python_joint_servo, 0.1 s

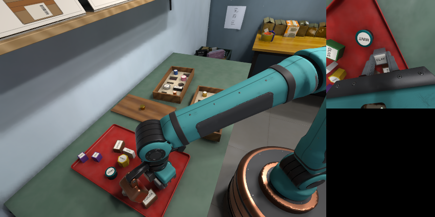R joints -23 8 101 0 71 -32, 673 256 37, 0 0 -100, -82 57 0, 32. Base. Camera 574 490 584, 20 -72 -66, -98 -20 -7
arm.servo_j([-0.396, 0.141, 1.768, -0.002, 1.230, -0.561])
arm.gripper.move(0.032)
base.move(0.000, 0.000, 0.000)

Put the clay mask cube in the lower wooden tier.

arm.servo_j([-0.396, 0.128, 1.720, -0.002, 1.290, -0.562])
arm.gripper.move(0.000)
